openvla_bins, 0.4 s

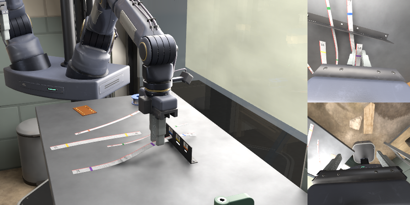R -481 -201 1095, 0 94 35, -91 -15 39, 110. L 9 89 930, 0 94 34, 48 30 -82, 17. Camera 1294, 0 -94 -34

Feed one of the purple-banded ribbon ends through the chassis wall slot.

128 128 128 128 128 128 255 112 112 173 127 140 133 25
